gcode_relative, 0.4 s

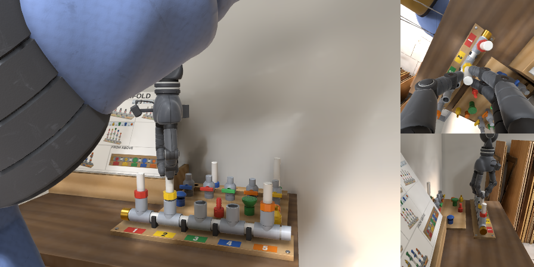R 550 -33 983, 0 0 -100, 73 68 0, 10, tips 0 -19 176, 15 12 177, -15 15 177. Camera -35 -471 1168, 85 51 -14, 51 -86 -1

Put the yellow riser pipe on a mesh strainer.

G91 G1 X2.6 Y-0.6 Z0.2 A-0.4 B-0.3 C39.6 S22.7
M100 (thumb) 0.0 -3.0 0.1
M100 (index) 0.0 9.6 0.9
M100 (middle) 0.0 4.7 1.0
